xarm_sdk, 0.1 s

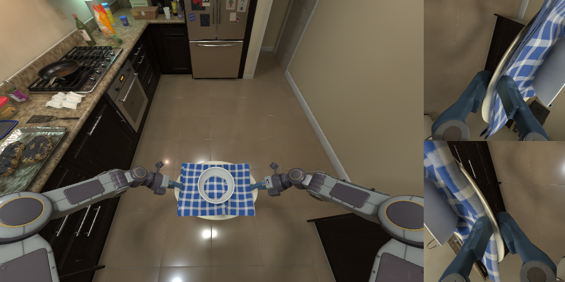R 407 -181 115, 1 74 -68, -1 -68 -74, 5. L 408 149 114, 0 -73 -68, 0 -68 73, 8. Base. Camera 231 1 737, 56 1 -83, 1 -100 0
right.set_servo_cartesian([406.5, -181.1, 115.0, -132.6, 0.1, -0.5])
right.set_gripper_position(56)
left.set_servo_cartesian([407.8, 149.0, 113.8, 133.0, 0.3, 0.0])
left.set_gripper_position(91)
base.move(0.0, 0.0, 0.0)

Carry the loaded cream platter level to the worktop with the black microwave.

right.set_servo_cartesian([407.3, -182.3, 116.7, -133.0, -0.2, -0.3])
right.set_gripper_position(0)
left.set_servo_cartesian([409.0, 146.1, 115.5, 133.2, 0.3, 0.0])
left.set_gripper_position(0)
base.move(7.9, -12.9, -2.1)
